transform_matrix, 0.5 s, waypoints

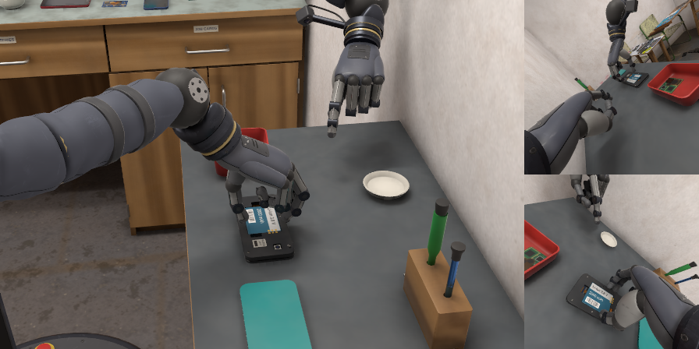R 456 -103 914, 0 0 -100, 98 22 0, 43, tips 15 18 124, 24 76 125, 7 77 125, -10 41 65, -21 39 59. L 571 100 939, -4 -34 -94, 12 93 -34, 0, tips 32 -78 94, 29 -110 121, 5 -41 64, -10 -38 59, -22 -37 55. Base. Camera 509 -868 1489, -6 83 -56, 100 7 -1
right matrix: -0.217 0.976 0.001 0.456 0.976 0.217 0.003 -0.103 0.003 0.002 -1.000 0.914; gripper: 0.043; thumb: 0.015 0.018 0.124; index: 0.024 0.076 0.125; middle: 0.007 0.077 0.125; ring: -0.010 0.041 0.065; little: -0.021 0.039 0.059
left matrix: -0.993 0.115 -0.039 0.571 0.122 0.933 -0.339 0.100 -0.003 -0.342 -0.940 0.939; gripper: 0.000; thumb: 0.032 -0.078 0.094; index: 0.029 -0.110 0.121; middle: 0.005 -0.041 0.064; ring: -0.010 -0.038 0.059; little: -0.022 -0.037 0.055
base: 0.000 0.000 0.000

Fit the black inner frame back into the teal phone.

right matrix: -0.220 0.976 0.002 0.456 0.976 0.220 0.000 -0.103 0.000 0.002 -1.000 0.913; gripper: 0.040; thumb: 0.015 0.019 0.124; index: 0.024 0.073 0.125; middle: 0.007 0.075 0.125; ring: -0.010 0.040 0.066; little: -0.021 0.039 0.060
left matrix: -0.993 0.115 -0.039 0.572 0.122 0.933 -0.339 0.100 -0.003 -0.342 -0.940 0.939; index: 0.029 -0.109 0.121; ring: -0.010 -0.038 0.060; little: -0.022 -0.036 0.055
